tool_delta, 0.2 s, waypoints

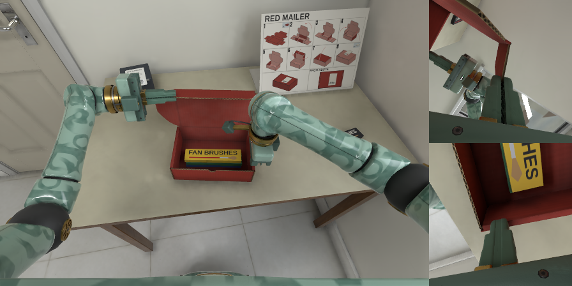R 116 531 308, 0 100 0, 2 0 100, 0. L -110 369 408, 99 5 14, -1 -93 36, 2. Base. Head 0 55. Camera 619, 0 82 57, 100 0 0

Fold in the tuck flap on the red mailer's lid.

R499500505500500500501 L504484500494500539499 B500500500 E501500
